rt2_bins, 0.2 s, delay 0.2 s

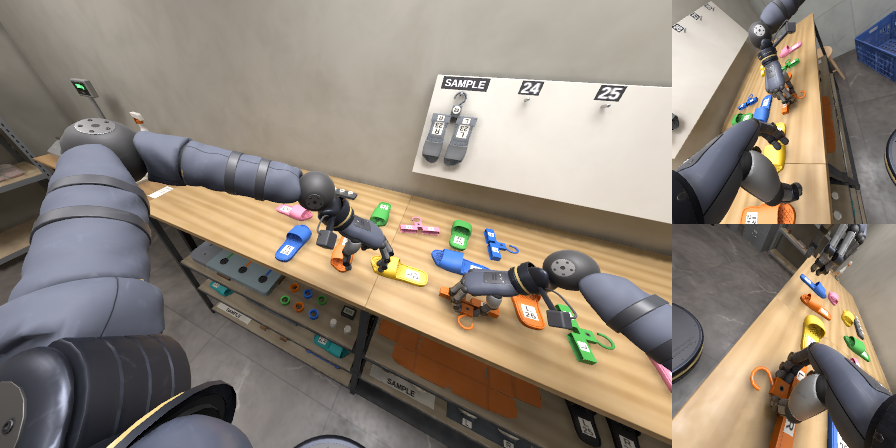R 540 -111 20, 0 -1 -100, 0 100 -1, 26, tips 15 25 124, 24 65 126, 6 65 126, -10 40 66, -21 39 60. L 458 141 130, 0 0 -100, -50 86 0, 60, tips 15 -10 124, 24 -84 125, 6 -84 125, -10 -40 66, -21 -39 60. Base. Head 28 40. Camera 126 40 543, 68 36 -64, 47 -88 0

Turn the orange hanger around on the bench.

0 118 112 153 128 128 103 232 128 128 128 128 126 128 128 127 128 127 128 126 128 129 126 128 128 128 128 128 128 96 128 128 128 128 128 128 128 128 128 128 128 128 128 128 128 128 128 128 128 128
